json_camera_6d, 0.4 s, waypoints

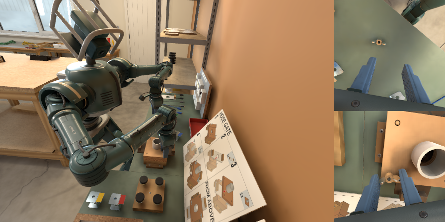R -12 190 689, -5 85 53, -29 -52 80, 32. L -73 22 916, -6 85 53, -34 -51 79, 44. Base. Camera 606, 6 -85 -53
{"right": {"position": [-0.012, 0.190, 0.689], "rotation": [-0.955, 0.109, -0.275, -0.291, -0.518, 0.804], "gripper": 0.032}, "left": {"position": [-0.073, 0.022, 0.916], "rotation": [-0.937, 0.135, -0.322, -0.344, -0.511, 0.787], "gripper": 0.044}, "base": [0.000, 0.000, 0.000]}

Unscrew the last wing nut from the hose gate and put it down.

{"right": {"position": [-0.015, 0.184, 0.677], "rotation": [-0.890, 0.199, -0.411, -0.453, -0.493, 0.743], "gripper": 0.000}, "left": {"position": [-0.073, 0.022, 0.916], "rotation": [-0.937, 0.135, -0.323, -0.345, -0.511, 0.788], "gripper": 0.044}, "base": [0.000, 0.000, 0.000]}
